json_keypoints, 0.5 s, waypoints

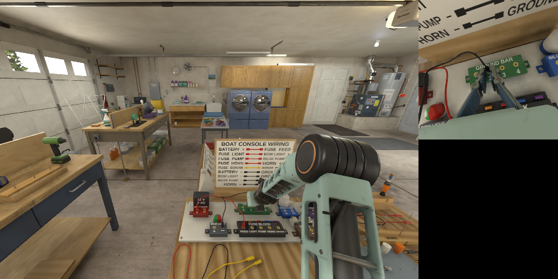R 660 -88 72, 62 -1 -78, -1 -100 1, 11. Base. Camera 11 136 683, 94 1 -34, 1 -100 0
{"arm": {"points": [585.9, -86.8, 166.3, 660.6, -72.7, 72.2, 660.4, -103.2, 72.4]}, "base": [0.0, 0.0, 0.000]}

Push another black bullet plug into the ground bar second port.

{"arm": {"points": [586.1, -86.7, 152.0, 659.6, -75.1, 57.0, 659.4, -100.4, 57.1]}}
